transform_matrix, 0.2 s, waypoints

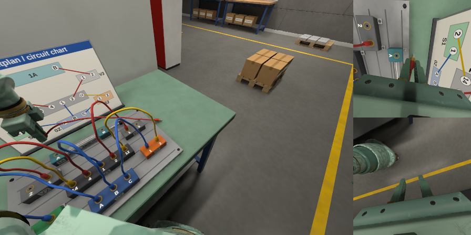R 331 -397 178, 0 1 -100, 75 -66 0, 34. L 297 550 110, -7 7 -100, 72 70 0, 13. Base. Head 12 47. Camera 143 16 495, 66 14 -74, 21 -98 0
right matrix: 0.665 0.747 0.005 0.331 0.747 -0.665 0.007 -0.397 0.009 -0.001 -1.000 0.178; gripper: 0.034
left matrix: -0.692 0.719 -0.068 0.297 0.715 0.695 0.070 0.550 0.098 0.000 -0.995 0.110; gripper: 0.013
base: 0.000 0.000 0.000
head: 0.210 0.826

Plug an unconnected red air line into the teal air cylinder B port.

left matrix: -0.722 0.691 0.043 0.318 0.690 0.723 -0.040 0.526 -0.058 0.001 -0.998 0.116; gripper: 0.000
head: 0.208 0.826
